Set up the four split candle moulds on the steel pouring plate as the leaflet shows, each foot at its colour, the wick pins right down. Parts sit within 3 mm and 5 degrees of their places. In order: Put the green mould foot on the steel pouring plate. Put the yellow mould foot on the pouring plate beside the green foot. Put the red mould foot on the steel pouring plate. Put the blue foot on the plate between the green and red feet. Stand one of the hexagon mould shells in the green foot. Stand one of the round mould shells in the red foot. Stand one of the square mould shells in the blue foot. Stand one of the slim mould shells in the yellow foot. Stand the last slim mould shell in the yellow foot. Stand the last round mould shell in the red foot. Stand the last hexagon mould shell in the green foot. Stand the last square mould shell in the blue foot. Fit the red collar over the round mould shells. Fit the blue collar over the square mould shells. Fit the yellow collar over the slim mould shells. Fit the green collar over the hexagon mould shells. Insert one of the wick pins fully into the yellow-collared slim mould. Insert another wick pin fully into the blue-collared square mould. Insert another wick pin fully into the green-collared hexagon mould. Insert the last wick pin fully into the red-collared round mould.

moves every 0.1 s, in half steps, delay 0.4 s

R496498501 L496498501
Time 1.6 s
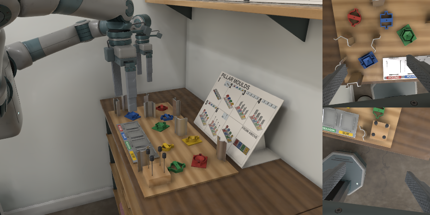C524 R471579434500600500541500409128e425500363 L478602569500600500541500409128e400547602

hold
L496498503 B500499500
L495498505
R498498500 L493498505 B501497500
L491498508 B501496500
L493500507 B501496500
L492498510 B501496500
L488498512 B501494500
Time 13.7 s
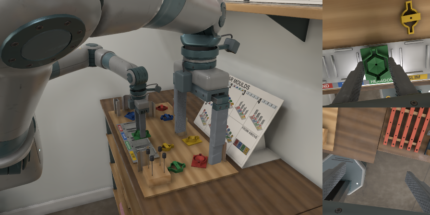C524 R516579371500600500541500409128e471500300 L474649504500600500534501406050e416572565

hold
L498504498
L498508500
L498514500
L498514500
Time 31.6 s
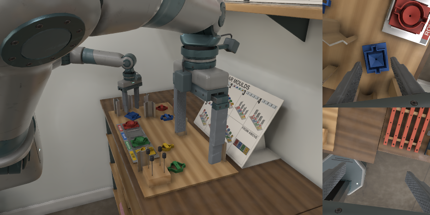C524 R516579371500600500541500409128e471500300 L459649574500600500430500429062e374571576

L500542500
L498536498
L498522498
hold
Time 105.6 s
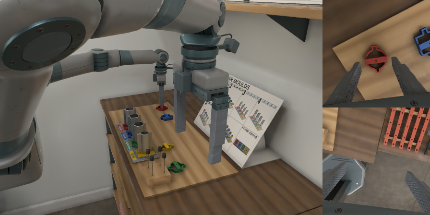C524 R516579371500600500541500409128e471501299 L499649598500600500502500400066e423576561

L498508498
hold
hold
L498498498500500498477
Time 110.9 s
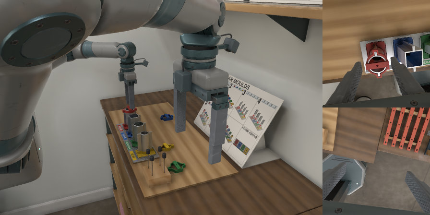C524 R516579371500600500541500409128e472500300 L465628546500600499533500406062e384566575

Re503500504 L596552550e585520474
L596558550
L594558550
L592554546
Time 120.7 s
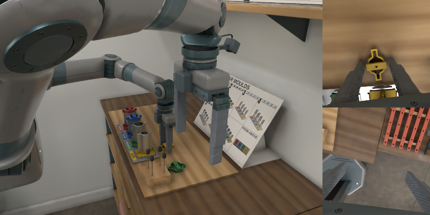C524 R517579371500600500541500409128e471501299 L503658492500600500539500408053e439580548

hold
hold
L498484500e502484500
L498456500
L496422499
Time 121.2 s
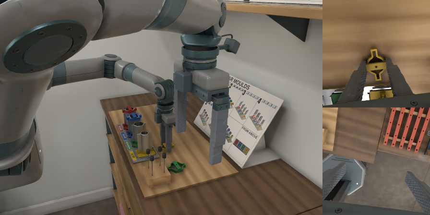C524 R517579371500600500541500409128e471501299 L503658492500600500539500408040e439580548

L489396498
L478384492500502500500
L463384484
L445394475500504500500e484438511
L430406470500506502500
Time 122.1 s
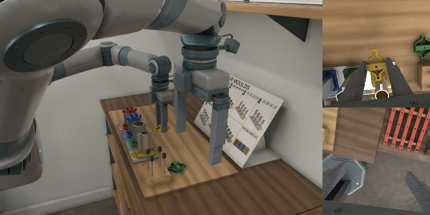C524 R517579371500600500541500409128e471501299 L496629489501600500537500407040e436562551

L483540495
L491526497
hold
hold
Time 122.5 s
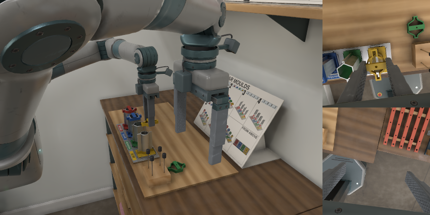C524 R516579371500600500541500409128e471501299 L485625484501600500534500406040e434561553

hold
hold
L489504498500502500500
L481508495500504500500
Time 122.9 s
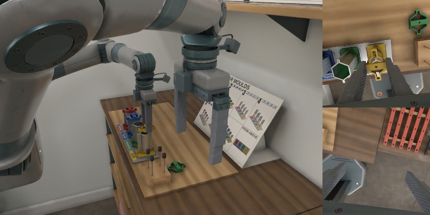C524 R517579371500600500541500409128e471501299 L484629484500600500534500406040e434563553

L481510495
L487512496
L493514497
L496518499
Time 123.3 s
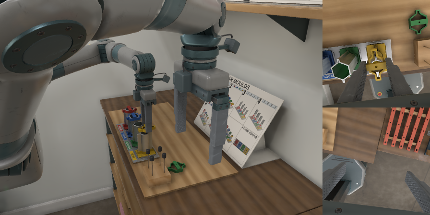C524 R517579371500600500541500409128e471501299 L482630483500600500533500406040e434564553

L496518501
L498518500
hold
L498504500
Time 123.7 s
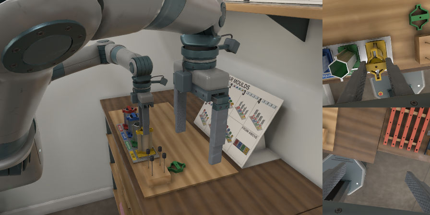C524 R516579371500600500541500409128e471501299 L481632483500600500532500405040e434565553

hold
hold
L496502501500500500524
hold
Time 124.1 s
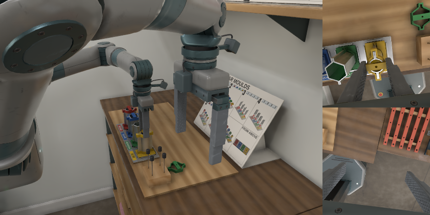C524 R516579371500600500541500409128e471501299 L481635483500600500532500405040e434567553

L498500500
hold
L498482500
L500454498
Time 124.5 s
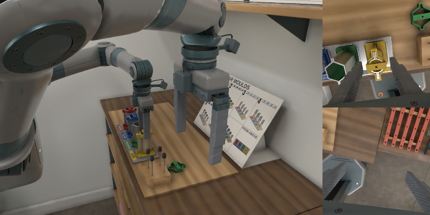C524 R517579371500600500541500409128e471501299 L481636483500600500532500405064e434567553

L512438488
L533444472e533464470
L556474451e556478449
L578506435
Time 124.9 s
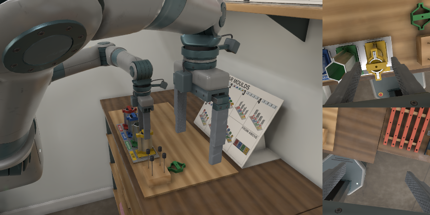C524 R517579371500600500541500409128e471501299 L481633483500600500532500405064e434565553

L588536427500498500500
L590552425
L585566430
L578576435500498498500
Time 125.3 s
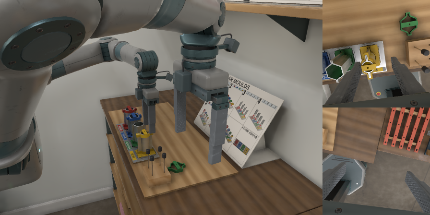C524 R517579371500600500541500409128e471500300 L492628473499600500532500405064e442561545

L564580448
L542576464
L521558482
L507532495
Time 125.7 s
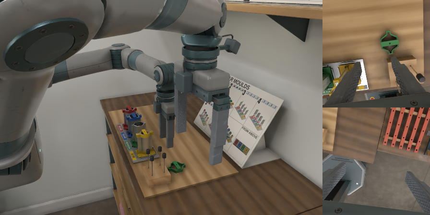C524 R517579371500600500541500409128e471500299 L506638462499600500533501406064e456568530

hold
L498500500
hold
hold
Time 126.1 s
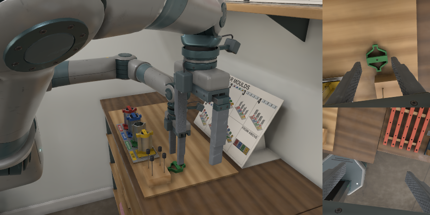C524 R517579371500600500541500409128e471500300 L512649457499600500534500406064e460575524

hold
L498518500500500498500e502504498
L498538500e501520496
L498548500e501524496
L498540500e499528496
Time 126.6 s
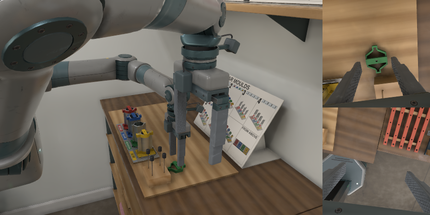C524 R517579371500600500541500409128e471500299 L512649457500600500534500406064e460575524

L496526501e501518496
Le500510498
hold
hold
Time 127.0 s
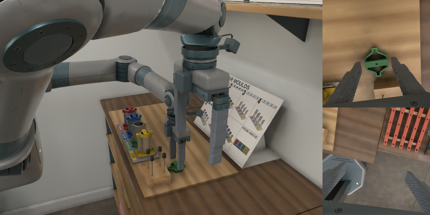C524 R517579371500600500541500409128e471501300 L512656457500600500534500406064e460579524

hold
L498498500500500500477
hold
hold
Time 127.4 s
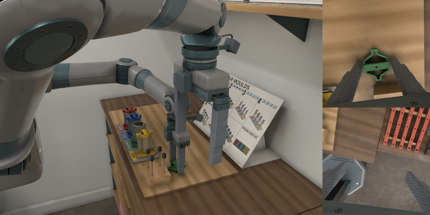C524 R517579371500600500541500409128e471500299 L512658457500600500534500406064e459580524

hold
L496494503
L496470503
L493440505
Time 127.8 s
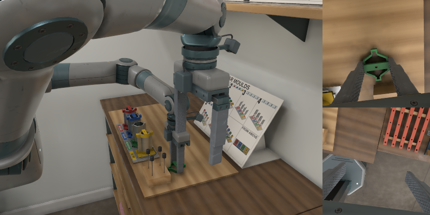C524 R517579371500600500541500409128e471500299 L512658457500600500534500406050e459580523

L486410515
L478394524
L465394541
L451402556e461438554
L440420572
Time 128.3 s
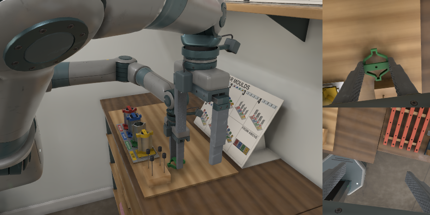C524 R517579371500600500541500409128e471500299 L511649458501600500534500406050e459575525

L431436582
L425454589
L421466592
L419476594
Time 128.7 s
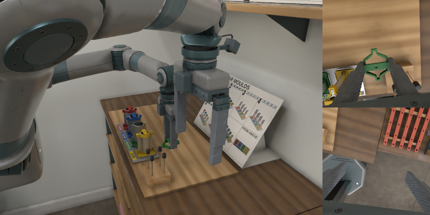C524 R517579371500600500541500409128e471501300 L504632467501600500534500406050e452564535

L418484594
L419496594e405500572
L426508587
L443524565
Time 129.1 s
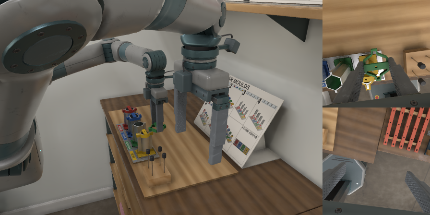C524 R517579371500600500541500409128e471501299 L489625485501600500534499406050e437561550

L463534541
L481526520
hold
hold
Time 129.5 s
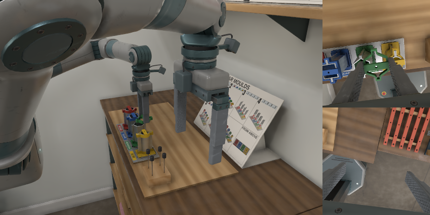C524 R516579371500600500541500409128e471501299 L478626498501600500534499406050e421562562

hold
hold
hold
hold
